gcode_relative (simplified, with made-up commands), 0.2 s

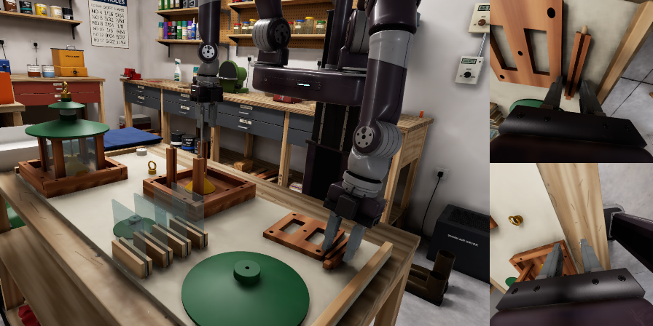R 299 -198 972, 0 0 -100, -100 -8 0, 36. L 331 383 840, 17 -6 -98, -21 97 -9, 34. Base. Camera 810 690 1175, -58 -75 -31, -80 59 7

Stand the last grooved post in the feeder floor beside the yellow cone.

T2 G91 G1 X0.0 Y0.0 Z0.0 A0.0 B0.0 C0.0 S0.3
